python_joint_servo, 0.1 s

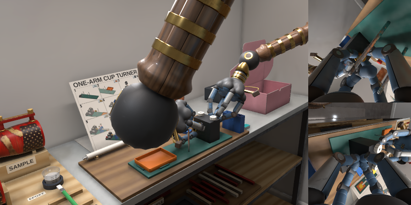R joints 72 59 -127 101 95 -37 -24, 506 -134 94, 4 70 -71, 73 46 50, 4, tips 0 -12 178, 12 0 177, -1 12 178, -13 0 178. L joints 71 32 -112 90 89 -53 -79, 512 -29 89, -2 -85 -52, 1 52 -85, 0, tips 0 30 179, 18 -1 178, 0 26 114, -21 -1 181. Torso joints 564. Base. Camera -144 686 515, 74 -59 -32, -63 -77 -5
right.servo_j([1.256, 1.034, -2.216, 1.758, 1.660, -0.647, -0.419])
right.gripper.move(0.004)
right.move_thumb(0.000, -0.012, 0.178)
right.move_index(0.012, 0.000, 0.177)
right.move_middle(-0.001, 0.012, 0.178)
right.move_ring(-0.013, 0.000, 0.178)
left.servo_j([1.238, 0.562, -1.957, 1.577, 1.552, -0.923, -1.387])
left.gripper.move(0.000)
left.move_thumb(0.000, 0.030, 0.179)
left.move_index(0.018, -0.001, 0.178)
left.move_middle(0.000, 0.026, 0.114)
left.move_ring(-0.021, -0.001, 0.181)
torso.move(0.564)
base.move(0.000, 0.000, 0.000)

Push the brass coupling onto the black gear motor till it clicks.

right.servo_j([1.255, 1.034, -2.215, 1.758, 1.659, -0.646, -0.418])
right.gripper.move(0.000)
right.move_thumb(0.000, -0.010, 0.177)
right.move_index(0.011, 0.002, 0.176)
right.move_middle(-0.001, 0.009, 0.176)
right.move_ring(-0.009, 0.001, 0.177)
left.servo_j([1.237, 0.560, -1.954, 1.575, 1.551, -0.920, -1.386])
left.move_index(0.023, -0.001, 0.178)
left.move_middle(0.000, 0.026, 0.113)
left.move_ring(-0.025, -0.001, 0.181)
